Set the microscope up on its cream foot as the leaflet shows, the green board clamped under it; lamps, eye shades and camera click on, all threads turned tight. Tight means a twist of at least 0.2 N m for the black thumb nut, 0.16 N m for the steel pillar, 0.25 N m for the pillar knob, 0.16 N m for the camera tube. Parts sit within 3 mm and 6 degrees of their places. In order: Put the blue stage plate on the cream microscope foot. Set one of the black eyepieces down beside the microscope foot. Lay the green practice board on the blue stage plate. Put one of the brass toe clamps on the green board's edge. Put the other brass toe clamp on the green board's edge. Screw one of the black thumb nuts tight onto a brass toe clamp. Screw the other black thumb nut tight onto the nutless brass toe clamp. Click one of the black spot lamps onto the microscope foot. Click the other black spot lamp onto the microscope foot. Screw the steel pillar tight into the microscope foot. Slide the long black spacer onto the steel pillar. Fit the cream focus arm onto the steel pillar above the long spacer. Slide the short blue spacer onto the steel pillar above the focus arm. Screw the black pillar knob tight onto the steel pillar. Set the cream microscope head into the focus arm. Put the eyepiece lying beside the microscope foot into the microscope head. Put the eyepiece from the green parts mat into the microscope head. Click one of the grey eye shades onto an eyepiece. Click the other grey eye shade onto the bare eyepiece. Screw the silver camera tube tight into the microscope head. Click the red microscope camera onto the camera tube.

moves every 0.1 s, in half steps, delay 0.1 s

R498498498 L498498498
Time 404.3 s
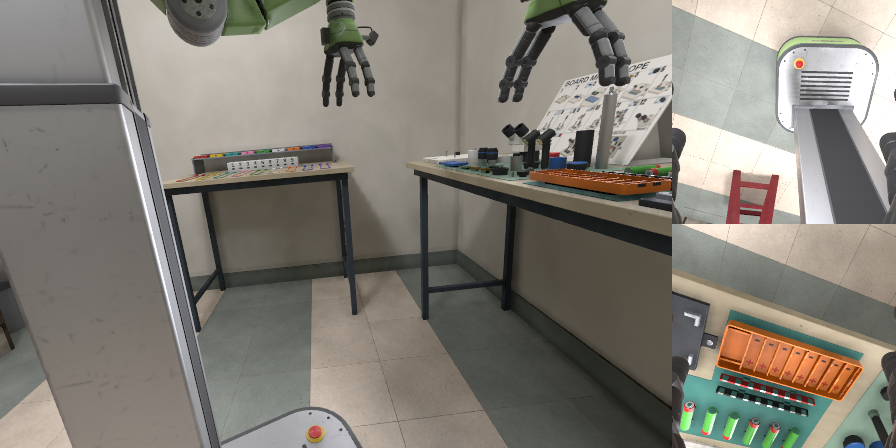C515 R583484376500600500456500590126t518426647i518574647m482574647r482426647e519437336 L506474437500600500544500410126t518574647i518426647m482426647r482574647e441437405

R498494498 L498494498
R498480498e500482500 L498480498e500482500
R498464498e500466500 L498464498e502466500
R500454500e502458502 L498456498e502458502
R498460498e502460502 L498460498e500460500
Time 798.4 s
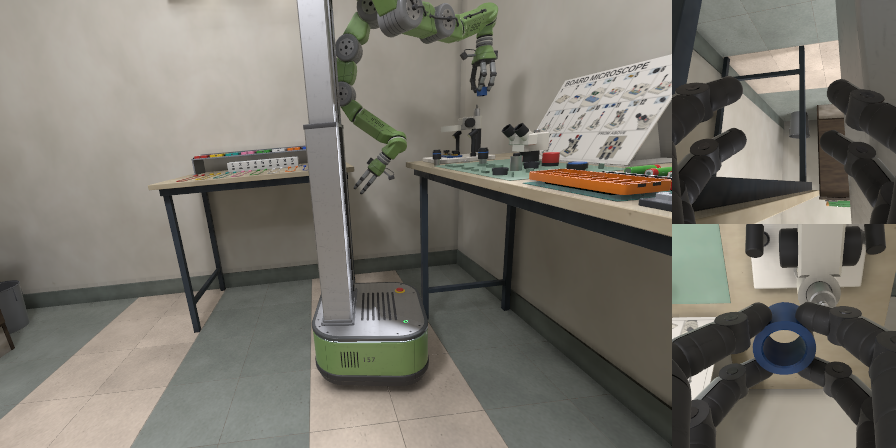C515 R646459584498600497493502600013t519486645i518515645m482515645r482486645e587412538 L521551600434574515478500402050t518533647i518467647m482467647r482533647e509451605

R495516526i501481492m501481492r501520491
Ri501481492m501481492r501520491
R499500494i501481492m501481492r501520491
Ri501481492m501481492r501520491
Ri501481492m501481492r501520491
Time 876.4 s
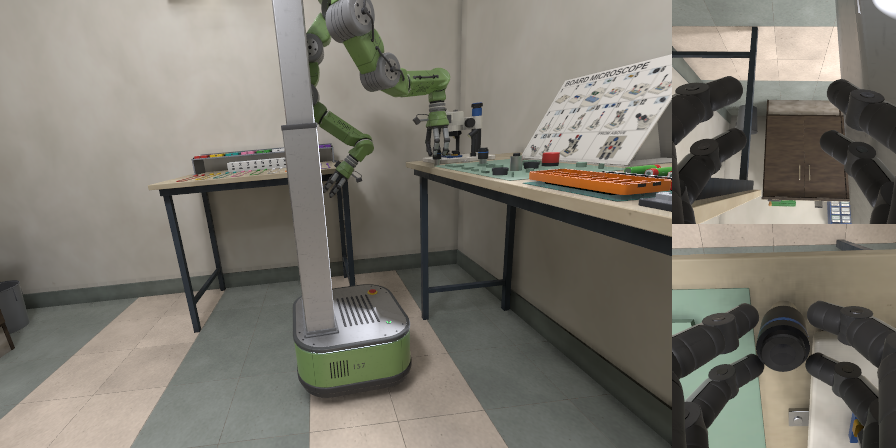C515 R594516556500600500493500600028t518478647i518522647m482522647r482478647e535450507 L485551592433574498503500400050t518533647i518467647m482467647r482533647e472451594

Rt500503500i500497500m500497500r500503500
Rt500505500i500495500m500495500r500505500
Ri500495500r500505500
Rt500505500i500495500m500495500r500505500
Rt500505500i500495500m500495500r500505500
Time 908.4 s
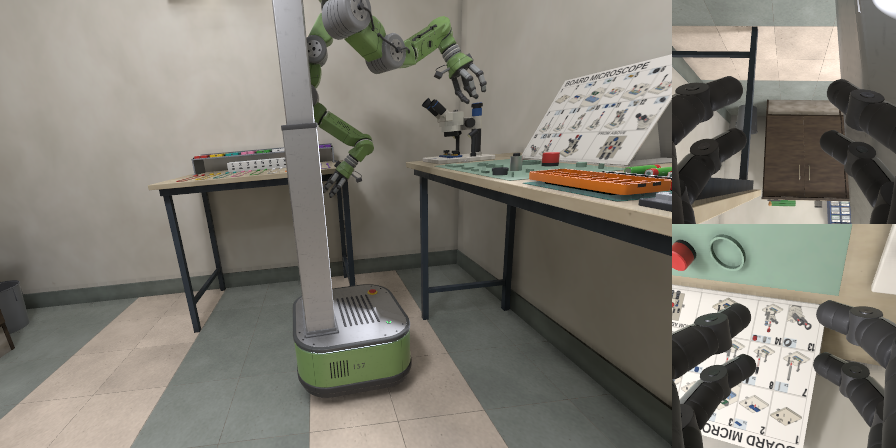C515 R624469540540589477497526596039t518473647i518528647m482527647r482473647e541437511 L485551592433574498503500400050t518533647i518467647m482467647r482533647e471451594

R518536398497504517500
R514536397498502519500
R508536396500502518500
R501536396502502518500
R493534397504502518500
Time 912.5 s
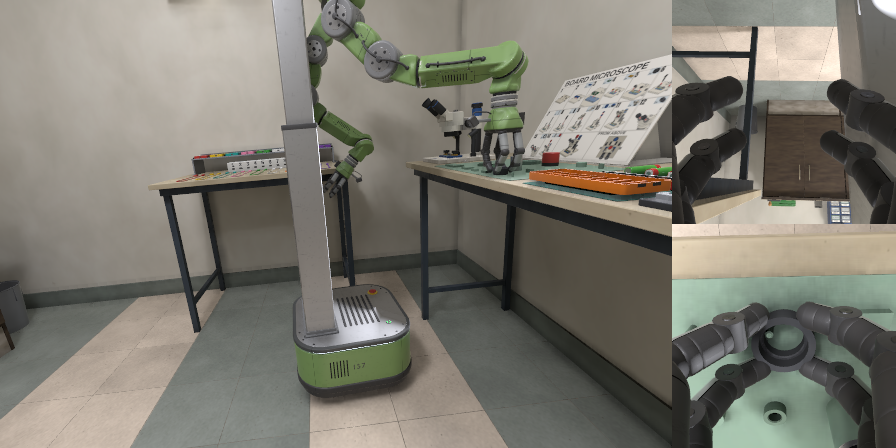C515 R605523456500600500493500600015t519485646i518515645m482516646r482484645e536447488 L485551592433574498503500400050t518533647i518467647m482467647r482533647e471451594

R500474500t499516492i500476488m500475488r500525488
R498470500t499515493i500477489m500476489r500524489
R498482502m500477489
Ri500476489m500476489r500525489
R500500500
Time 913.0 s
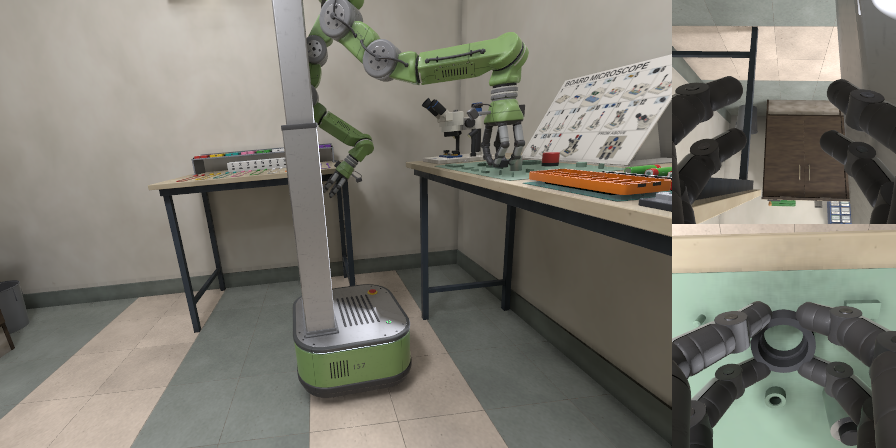C515 R605518456500600500493500600013t520486645i518515645m482516645r482484645e536446489 L485551592433574498503500400050t518533647i518467647m482467647r482533647e471451594

hold
Rt498514494i500477490m500477490r500524489
R501496504500502500500t498513494i501478490m501478490
R502482528500506500500i501478490m501479490r501523489
R506466558500514500500t499511496i501479491m501481492r501523490
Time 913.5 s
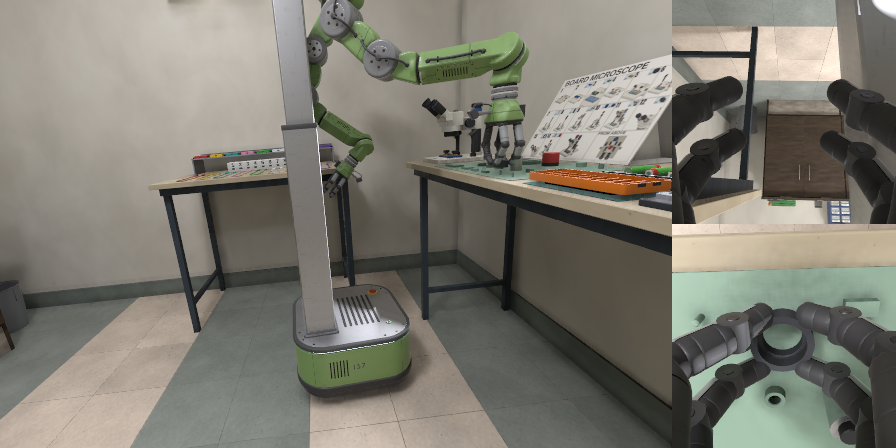C515 R605517458500600500495500600012t519488644i518515645m482514645r482483646e535446489 L485550592433574498503501400050t518533647i518467647m482467647r482533647e471451594

R510452588500520500500t500509496i501481491m501483492r501521490
R512440608500524500500i501481492m501483493r501521491e486484519 Le500502500
R512434618502526500500t499509496i501483492m501484493r501519491
R512434618502528502500t499508497i501484493m501485494r501519492
R509434616502528502500i501484493m501485494r501518492
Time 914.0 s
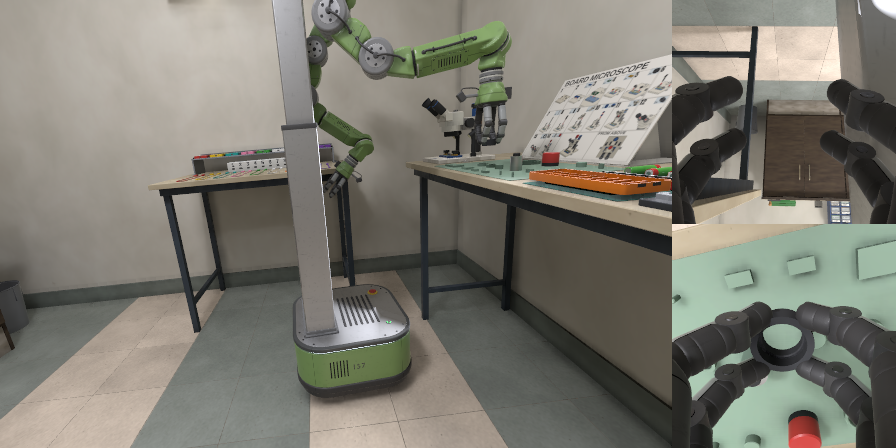C515 R608503483501600499514500599013t519486645i518515645m482515645r482483646e532444494 L485551592433574498503500400050t518533647i518467647m482467647r482533647e471451594

R503436618502528502500t499510496i501483493m501484494r501519492
R491436618502528502500i501483493m501485494r501519492
R479434617502528500500i501484493m501485494r501519492
R470434614502528500500t498510496i501484493m501485494r501518492
R468432615502528502500i501484494m501485494r501518493
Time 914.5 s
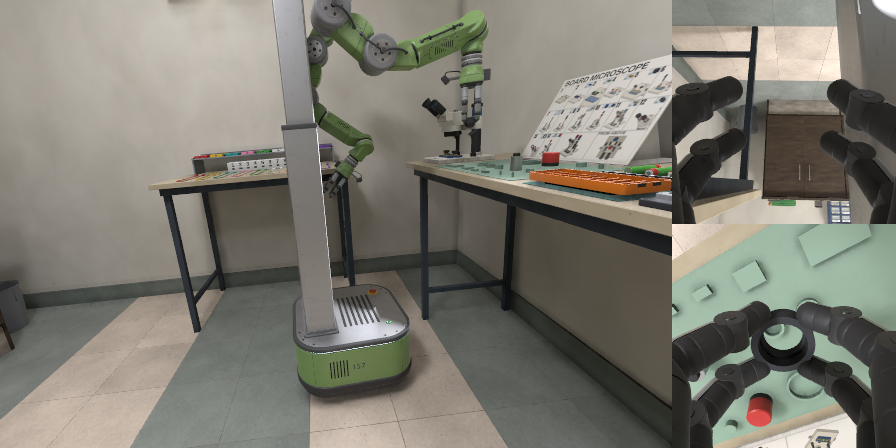C515 R606484517501600499542500591014t520485646i518515646m482516646r482483646e533439498 L485551592433574498503500400050t518533647i518467647m482467647r482533647e471451594

R468434615502528502500t498510496i501484494m501485494r501518493e515468522 Le500502500
R468434615502526502500i501484493m501484493r501518492e515456525 Le500504500
R466434613502526502500i502483493m502484494r501518493e519458533
R466434615502528502500i502484493m502484494r502518493e524460540 Le502498500
R468434615502528502500i502484493m502484494r502518493
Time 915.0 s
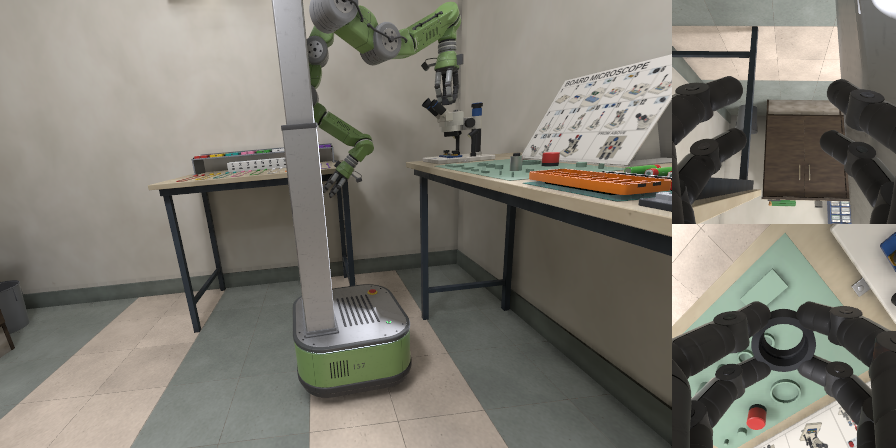C515 R597467548501600499563500577015t519485646i518516646m482516646r482484646e537429506 L485550592433574498503500400050t518533647i518467647m482467647r482533647e471451594

R468434615502528502500i502484493m502484494r502518493
R468434615502528500500i502484493m502485494r502517493
R467442609503526495500t498509496i502484493m502485494r502517493
R473476579505522476500i502484493m502485494r502517493e490504531
R480512545507518456500i502484493m502485494r502517492e464564505 Le498500500
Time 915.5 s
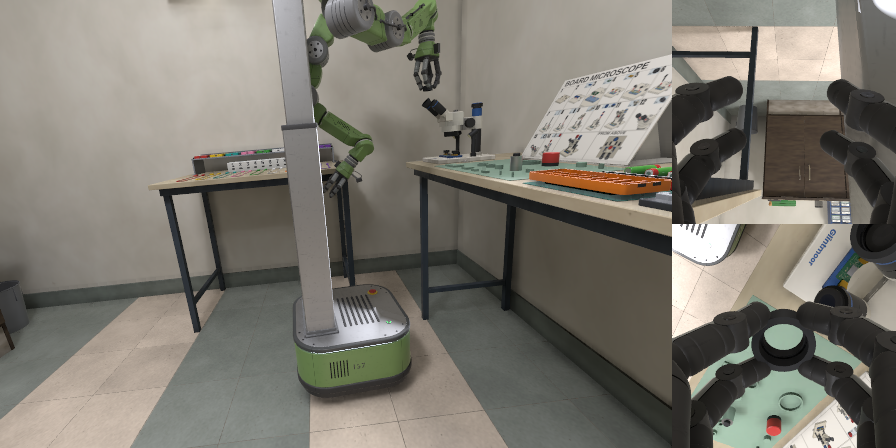C515 R590452574504600500579497561015t519485646i518516646m482516646r482483646e542419519 L485551592433574498503500400050t518533647i518467647m482467647r482533647e471451594

R486528519507510435500t499511496i502483493m502483493r502519492e443600479 Le500496500
R488526502508504419500t499512495i502481492m502482492r502520491e431602453 Le502494500
R489524496507500423500i502481491m502481492r502521490
R493514497506498438500t498512495i502481491m502482492r502521490
R498508498504498460500i502481492m502482493r502520491
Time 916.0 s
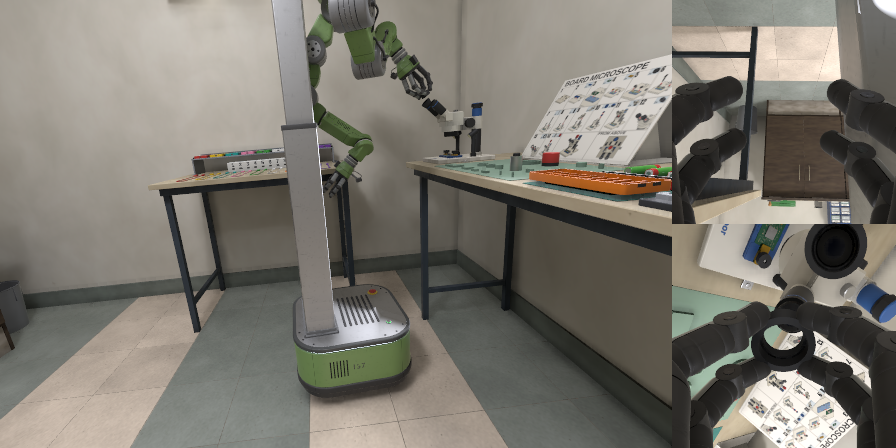C515 R588458578561579503565448555015t519485646i518515646m482516646r482484645e528440512 L485551592433574498503500400050t518533647i518467647m482467647r482533647e471451594

R500504500503500483500i502481492m502482492r502521491
Ri502481491m502481492r502521490
Ri502481491m502481492r502521490
Ri502481491m502482492r502521490
R504506499i502481491m502482492r502521490
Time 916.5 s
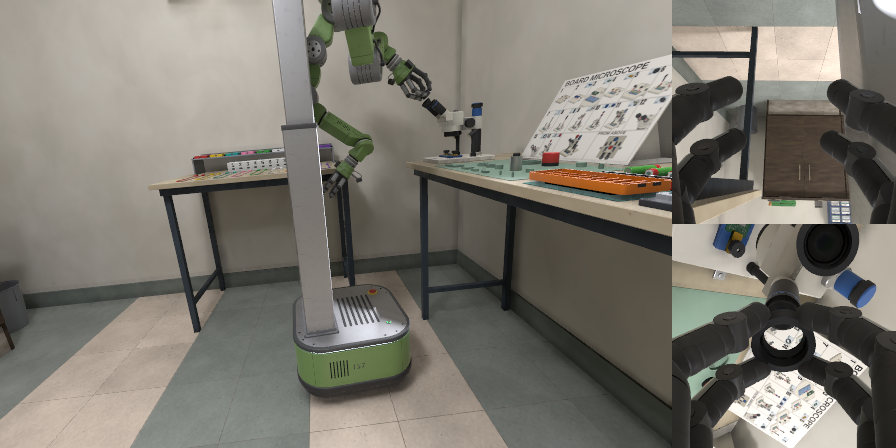C515 R588459579570571504558439554015t519485646i518515646m482516646r482484645e525444508 L485551592433574498503500400050t518533647i518467647m482467647r482533647e471451594

R512514500500500498500i502481491m503481492r502521490
R518520498i503481491m503481492r502521490
R518520500t498513495i503480491m503481492r503521490
R518520500i503480491m503481492r503522490
R518518500498498498500i503480491m503481492r503522490
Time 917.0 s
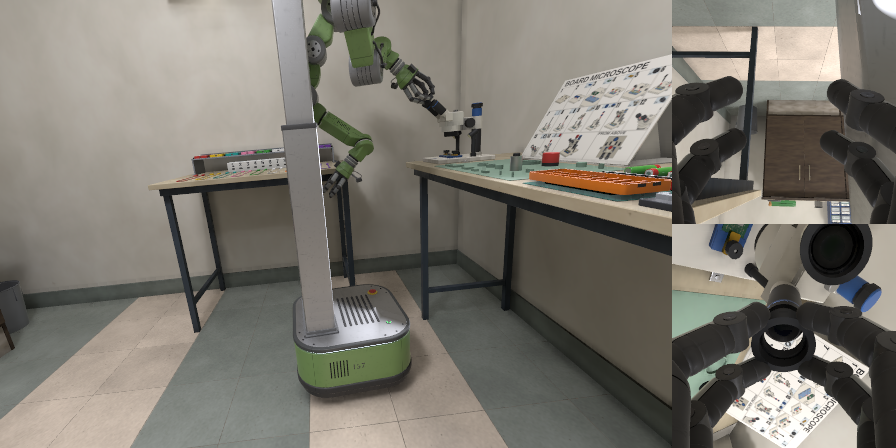C515 R592463579571571504558439554015t519485646i518515646m482516646r482484645e526446508 L485551592433574498503500400050t518533647i518467647m482467647r482533647e471451594

R512512500i503481491m503481492r503521490
R506504499500500500500t498512495i503481492m503482493r503521491
R502500498i503481492m503482493r503521491
R500500498i503482492m503482493r503520491
Ri503482492m503482493r503520491
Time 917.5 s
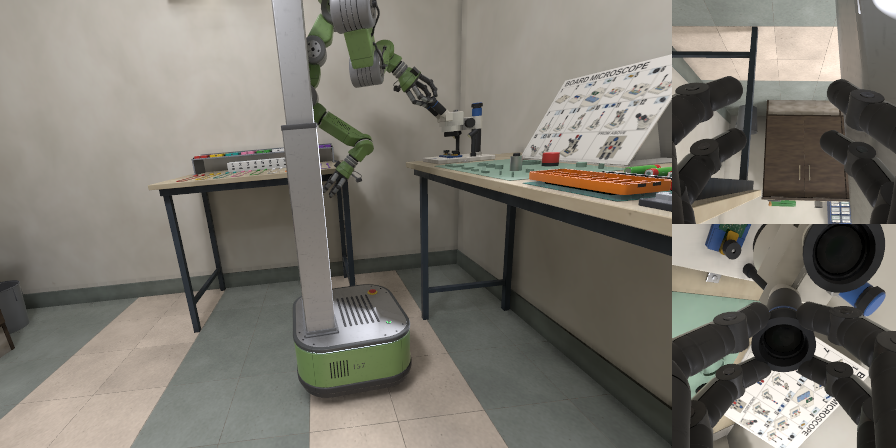C515 R594465579571571504558439555015t519485646i518515646m482516646r482484645e526447508 L485551592433574498503500400050t518533647i518467647m482467647r482533647e471451594

R502504500t498511495i503482492m503483493r503520491
R506508499i503482492m503483493r503520491
R510510500i503482492m503483493r503520491
R514514499t498512495i503481492m503482493r503521491
R518518500t498514494i503479490m503480491r503523489
R522520500t498515493i503477489m503478490r503525488
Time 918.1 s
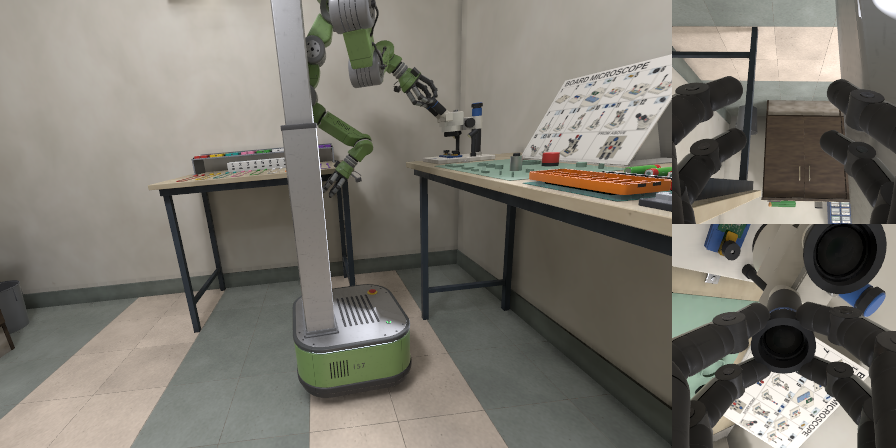C515 R594466579571570504557439554015t519485645i518515645m482516645r482484645e526447508 L484551592433574498503500400050t518533647i518467647m482467647r482533647e471451594

R522520500t500516493i500476489m500476489r500524489
R520520500t500518492i500475488m500474488r500526488
R512514500t499520490i500471484m500471485r500530485
R502502500t499521490i500470484m500470485r500531484
R498498498
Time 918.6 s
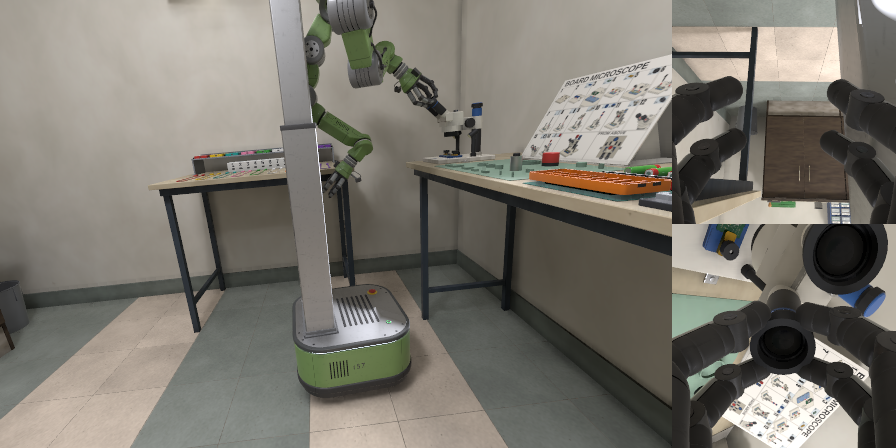C515 R595466579571570504557439555013t520485645i518515645m482515644r482484645e526447508 L484551592433574498503500400050t518533647i518467647m482467647r482533647e471452594

hold
Rt498520490i500471484m500471485
Ri500471485m500472486r500530485
Rt499518491i500473486m500473487r500528486
Rt499509497i500486495m500487495r500514495
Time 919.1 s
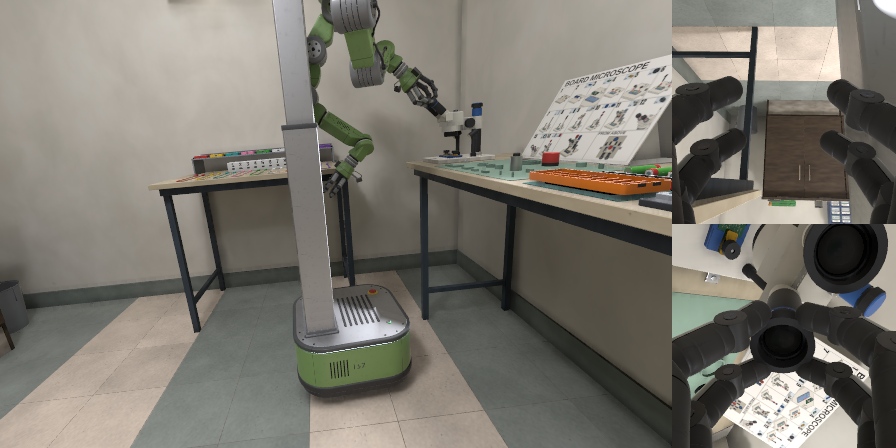C515 R595466579571570504557439555013t520486645i518515645m482515644r482484645e526447508 L485551592433574498503500400050t518533647i518467647m482467647r482533647e471451594

Rt500499500i500499500m500499500r500501500
Ri500501500m500501500r500499500
Rt500499500i500501500m500501500r500499500
Rt500499499i500501499m500501499r500499499
Rt500497500i500502500m500502500r500498500
Rt499491500i500509500m500509500r500492500
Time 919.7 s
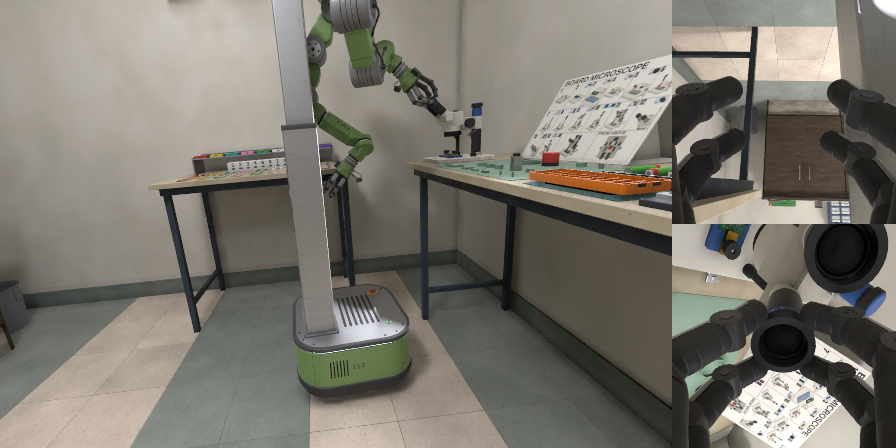C515 R594466579571571504558439555018t521483645i518517646m482517645r482481645e526447508 L485551592433574498503500400050t518533647i518467647m482467647r482533647e471451594

Rt498489501i500511501m500511502r500490501
Rt498493501r500492501
Ri500504501m500503501r500497501
Ri500500501r500500501
Ri500499500
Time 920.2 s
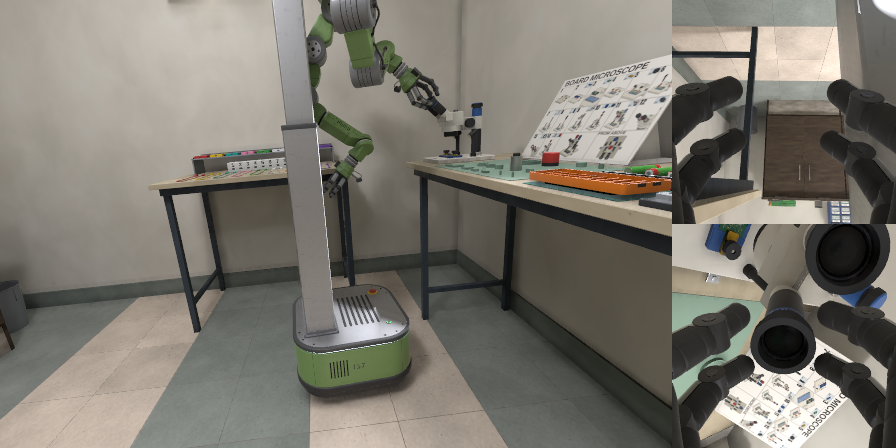C515 R595466579571571504558439555039t519473646i518528646m482528646r482472646e526447508 L485551592433574498503500400050t518533647i518467647m482467647r482533647e471451594

R487486498501500504500
R469464496500500512500
R471458496497500537500
R489466498492502573500
R509472492490494590500e570404561 Le500502500
